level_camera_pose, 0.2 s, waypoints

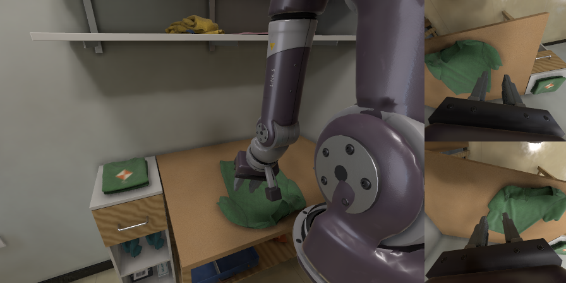R 358 362 533, -11 93 36, -75 16 -64, 33. L 88 358 427, -16 92 37, -99 -16 -2, 33. Base. Camera 1322, 0 46 89, 100 0 0
R590591383489593536425516436033 L522589357484592537401484498033 B500500500

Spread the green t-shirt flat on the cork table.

R594588390488593533407502462033 L517587363486593535405498468033
